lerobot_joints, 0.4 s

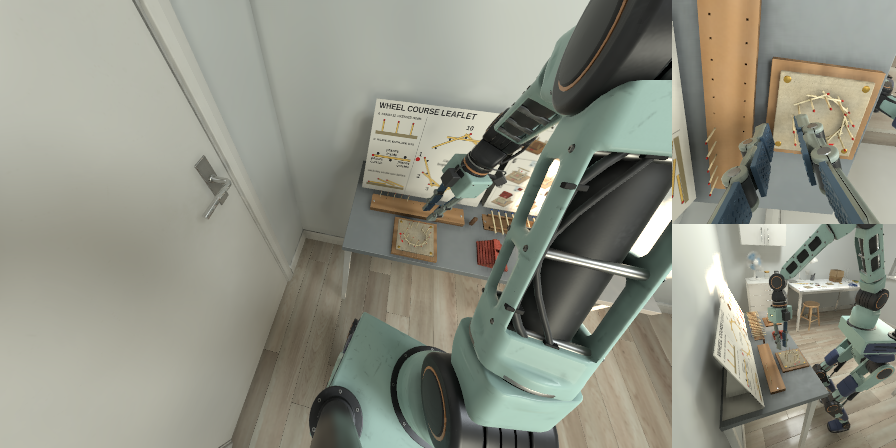R joints -23 29 -21 109 27 50 -141, 471 104 103, -6 18 -98, -79 -61 -6, 25. Torso joints 326. Camera -20 168 649, 48 26 -84, 47 -88 0
{"j1.pos": -23.4, "j2.pos": 28.6, "j3.pos": -20.6, "j4.pos": 108.9, "j5.pos": 26.8, "j6.pos": 50.0, "j7.pos": -141.3, "grip.pos": 18, "t1.pos": 326.2}

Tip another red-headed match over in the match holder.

{"j1.pos": -6.1, "j2.pos": 47.0, "j3.pos": -11.5, "j4.pos": 88.6, "j5.pos": 49.5, "j6.pos": 70.4, "j7.pos": -139.7, "grip.pos": 9, "t1.pos": 326.2}
